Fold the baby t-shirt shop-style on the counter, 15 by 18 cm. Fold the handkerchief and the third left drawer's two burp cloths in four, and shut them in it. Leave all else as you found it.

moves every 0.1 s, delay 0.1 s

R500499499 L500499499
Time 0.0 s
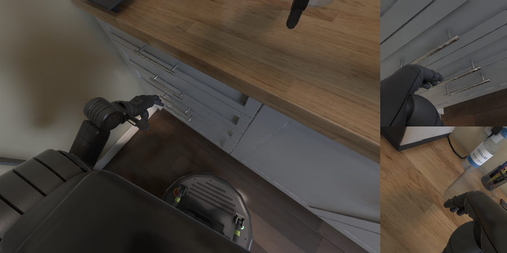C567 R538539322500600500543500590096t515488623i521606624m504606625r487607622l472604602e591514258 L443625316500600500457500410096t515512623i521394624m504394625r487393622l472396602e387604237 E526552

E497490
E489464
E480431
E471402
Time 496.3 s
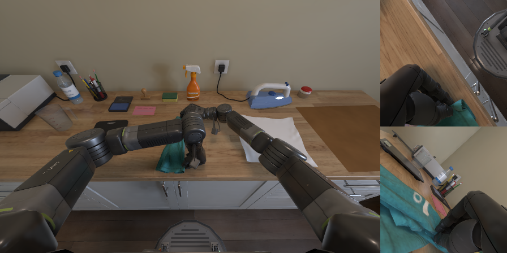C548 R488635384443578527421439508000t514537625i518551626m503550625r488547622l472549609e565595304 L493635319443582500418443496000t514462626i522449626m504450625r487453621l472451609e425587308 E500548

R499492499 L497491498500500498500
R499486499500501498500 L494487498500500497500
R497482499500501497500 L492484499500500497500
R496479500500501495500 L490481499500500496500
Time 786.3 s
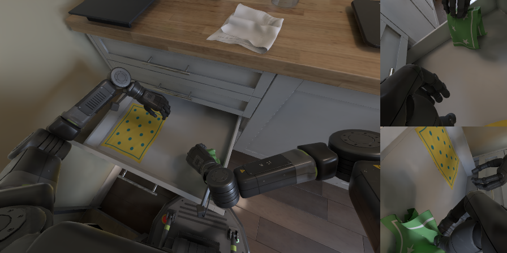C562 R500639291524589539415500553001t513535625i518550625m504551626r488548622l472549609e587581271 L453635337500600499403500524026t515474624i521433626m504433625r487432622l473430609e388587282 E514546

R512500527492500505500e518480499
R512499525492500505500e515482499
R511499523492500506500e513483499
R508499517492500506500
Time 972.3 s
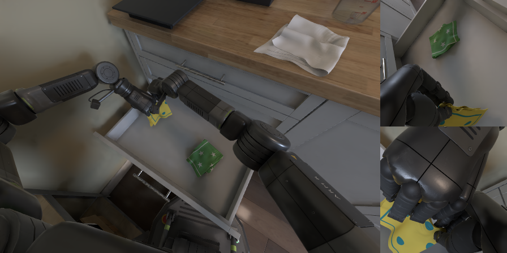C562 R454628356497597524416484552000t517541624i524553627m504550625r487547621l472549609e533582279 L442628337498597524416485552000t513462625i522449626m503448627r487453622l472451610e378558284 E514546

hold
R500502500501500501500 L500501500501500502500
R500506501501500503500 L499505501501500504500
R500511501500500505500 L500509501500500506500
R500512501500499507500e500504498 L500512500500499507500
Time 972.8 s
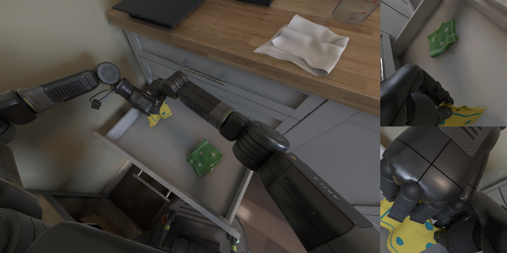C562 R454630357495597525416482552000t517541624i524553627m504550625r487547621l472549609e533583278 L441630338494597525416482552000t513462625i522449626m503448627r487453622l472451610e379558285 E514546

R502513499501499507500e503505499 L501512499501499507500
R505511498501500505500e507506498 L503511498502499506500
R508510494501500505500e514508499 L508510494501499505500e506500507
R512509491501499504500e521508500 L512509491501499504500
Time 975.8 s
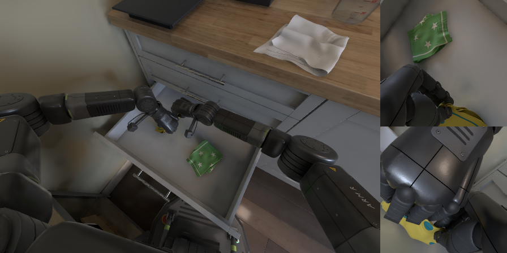C562 R473647345476593529420464548000t517541624i524553627m504550625r487547621l472549609e564594272 L460647325476592529420464548000t513462625i522449626m503448627r487454622l472451610e390565295 E514546

R512509491 L512509491
R513511490501500501500 L513511490501499501500
R514511490 L514511490
R514512490 L514511491
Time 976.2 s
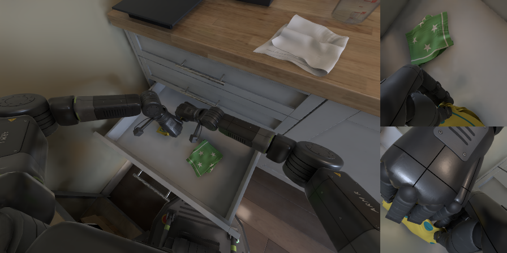C562 R477651342475592530420463548000t517541624i524553627m504550625r487547621l472549609e568596269 L464651323475592530420463547000t513462625i522449626m503448627r487454622l472451610e392567296 E514546

R514512491 L513512491
R513512491 L513512490
R513512491 L513512491
R513512490 L513511491
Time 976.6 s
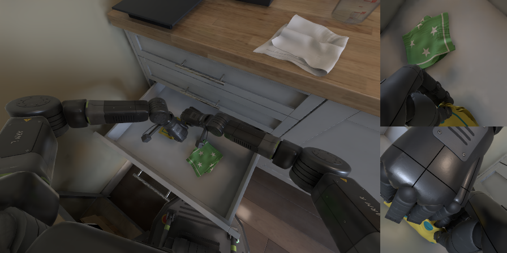C562 R483657338475592531420462547000t517541624i524553627m504550625r487547621l472549609e573599265 L470657319474592530420463547000t513462625i522449626m503448627r487454622l472451610e398572298 E514546

R512510491 L512510491
R511508491499500500500 L512508492500501499500
R509506493499500499500 L509506493499500499500
R507504494 L507504494499500499500
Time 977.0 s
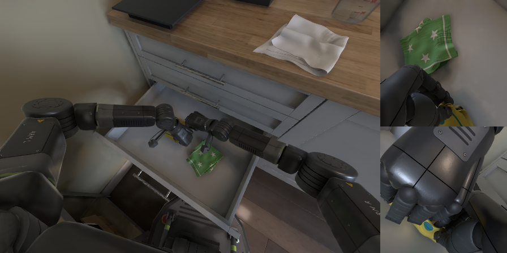C562 R486661335475592530420463548000t517541624i524553627m504550625r487547621l472549609e575600264 L474661316475592530420463547000t513462625i522449626m503448627r487454622l472451610e400575299 E514546

R504501497
hold
hold
hold
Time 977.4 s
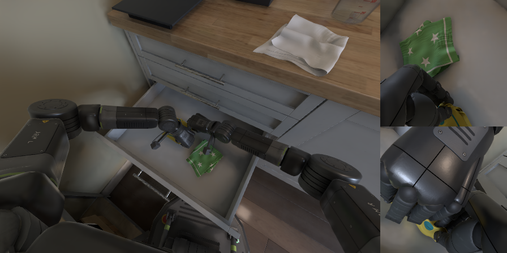C562 R488662334476592530420464548000t517541624i524553627m504550625r487547621l472549609e577600263 L476662315476593529420464547000t513462625i522449626m503448627r487454622l472451610e402576299 E514546

R500499499m501495498 Lt505476491
Rt500512495i497491496m500500499r500505501l499505501 Lt504484494i498506497m501503497r500496500l499495500
Rt499497499i498504500m500510501r500512501l498514501 Lt503500498i499493499m501492498r499485502l498486501
Rt498487500i499515500m500515500r500515500l499521501 Lt502511500i499485500m501487499r499482500l500481500
Rt499484501i498514499m500516501r500517500l501515500 Lt502514500i499485499m500486499r501487499l501487500
Rm500510500r500510499l502507499 Lt501513501r501491499l501493499
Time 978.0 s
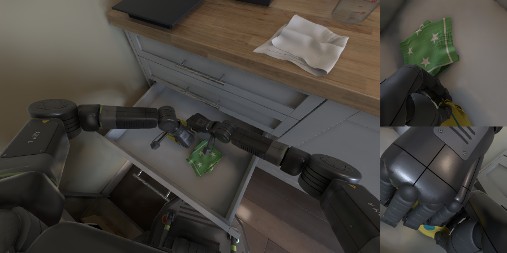C562 R488662334476592530420464548013t515534624i522562627m504561625r487560622l471565611e577600263 L476662315476593529420464547013t515466624i521439626m504439625r487439622l471436610e401576299 E514546

Rt500495500i499503499m500504500l501502499 Lt500505500i500496500m500496500l501496499
Rr500501500 Li501500500
Li500501500
Li500501500
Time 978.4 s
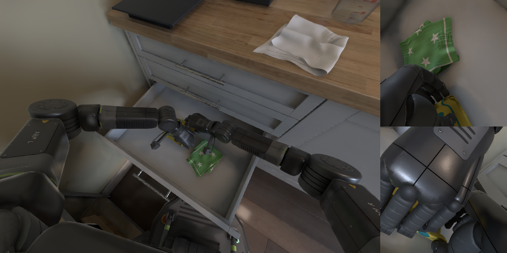C562 R488662334476592530420464548027t515526624i521568625m504568625r487568622l472570610e577600263 L476662315476593529420464547027t515474624i521433625m504432625r488432622l473430609e401576299 E514546

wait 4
R501499499 L501499499
R504499497 L504499497
R507498495 L508499495
R511498491 L512499492e509501505
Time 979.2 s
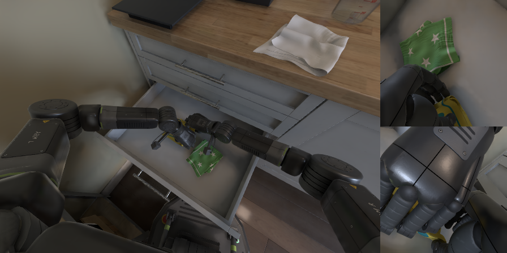C562 R490662333476592530420464548027t515526624i521568625m504568625r487568622l472570610e578600262 L477662314476593529420464547027t515474624i521433625m504432625r488432622l473430609e402577299 E514546

R514497489 L515498489
R515493489 L515492489
R512487490 L513485490
R508482491499500498500 L507479492498501498500
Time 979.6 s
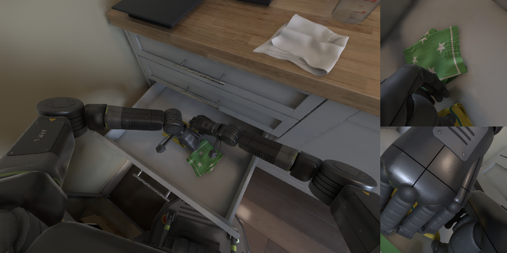C562 R495660329476592530420464548027t515526624i521568625m504568625r487568622l472570610e584600258 L483660310476593529420464547027t515474624i521433625m504432625r488432622l473430609e406576301 E514546

R506479492497501496500 L501477493496501497500
R503476493496501495500 L496476493495501495500
R502476493496501494500 L493476492495501495500
R500477493496501494500 L492478491494501495500
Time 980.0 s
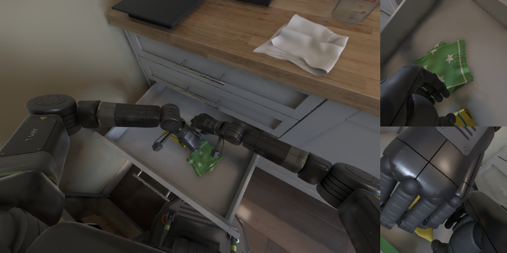C562 R497651326482595526419471550027t515526624i521568625m504568625r487568622l472570610e587599257 L482650307482595524419472551027t515474624i521433625m504432625r488432622l473430609e400573300 E514546

R499480493496501494500 L492482491495501496500
R499484494497500495500 L493486492496500497500
R499487496498500497500 L495490494497500498500
L498494496
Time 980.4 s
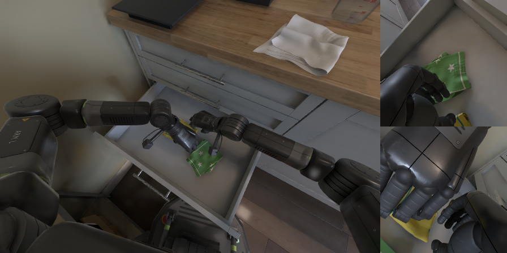C562 R497645324489597522417479552027t515526624i521568625m504568625r487568622l472570610e587597258 L480645304486597518418478552027t515474624i521433625m504432625r488432622l473430609e396570298 E514546

hold
R500499499
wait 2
L495498501499498499500
L488496503498496498500
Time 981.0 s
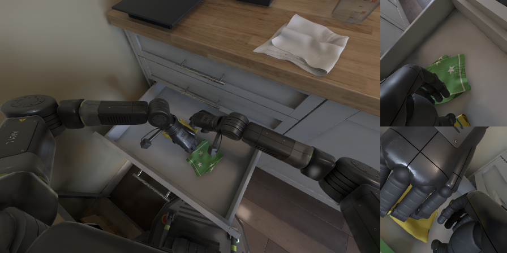C562 R497645324489597521417479552027t515526624i521568625m504568625r487568622l472570610e587597259 L479644303487598517418479553027t515474624i521433625m504432625r488432622l473430609e394570297 E514546

L480494506497494496500
L474492508496493495500
L469492511495491495500
L466492513494490494500e475487479
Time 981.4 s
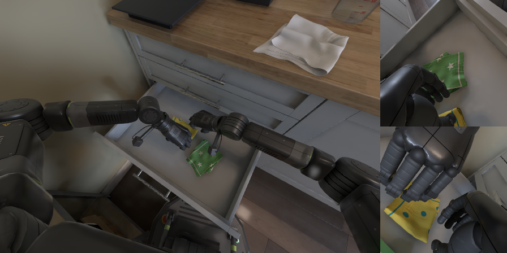C562 R497645324489597521417479552027t515526624i521568625m504568625r487568622l472570610e587597259 L471642306491599511412487546027t515474624i521433625m504432625r488432622l473430609e385567290 E514546

L465493516493490494500
L465494518494490494500
L467496518496491495500
L468498519497493497500
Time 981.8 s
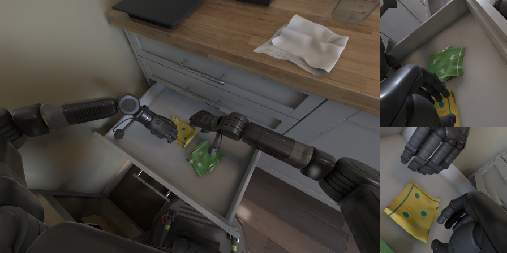C562 R497645324489597521417479552027t515526624i521568625m504568625r487568622l472570610e588597259 L457640313499600502406498534027t515474624i521433625m504432625r488432622l473430609e376562282 E514546

L468499520498495499500
L469499521500496500500
L471499518500496501500
L474499516500496501500
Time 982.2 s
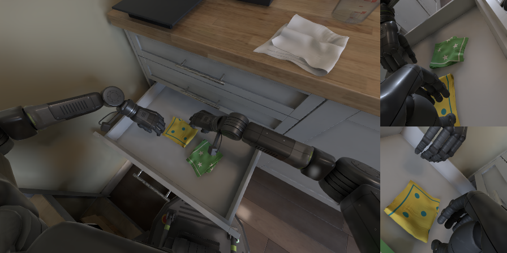C562 R497645324489597521417479552027t515526624i521568625m504568625r487568622l472570610e588597259 L444640321501600500404501527027t515474624i521433625m504432625r488432622l473430609e374561278 E514546

L480499513500497500500
L485498510501498500500
L492498504
hold
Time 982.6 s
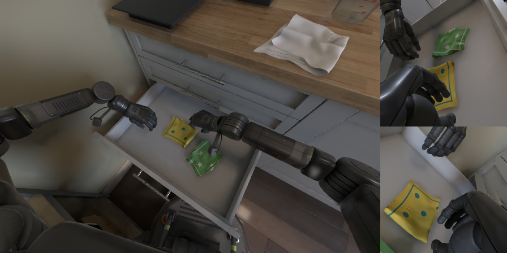C562 R497645324489597521417479552027t515526624i521568625m504568625r487568622l472570610e588597259 L436640326500600500403500523027t515474624i521433625m504432625r488432622l473430609e373561277 E514546

L501499499
hold
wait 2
R498500501499500499500t500497500i500503500m500503500r500504500l501504500
R496501503498500498500t500496500i500504500m500504500r500505500l501505500
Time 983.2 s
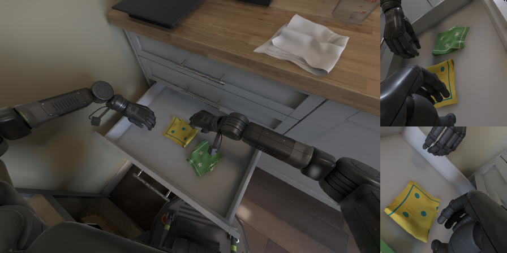C562 R497645324489597521417479552027t515526624i521568625m504568625r487568622l472570610e587597259 L436640326500600500403500523027t515474624i521433625m504432625r488432622l473430609e373561277 E514546

R494503506497500497500
R493506508497501496500
R491508509496501495500
R491510509495500494500
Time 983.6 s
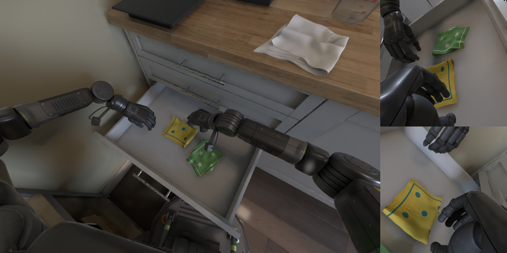C562 R494647327494598517417486554034t515522624i521572625m504572625r487572622l473574610e582596264 L436640326500600500403500523027t515474624i521433625m504432625r488432622l473430609e373561277 E514546

R492511509495500494500
R494512507496501495500
R495514505496501495500
R497515504496501495500
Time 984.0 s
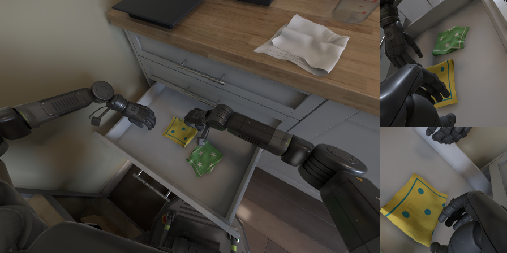C562 R492652330502599510416496555035t515522624i521572625m504572625r487573622l473574610e574595268 L436640326500600500403500523027t515474624i521433625m504432625r488432622l473430609e373561277 E514546

R498517503
R499518502e490502501
R500518501
R500516501
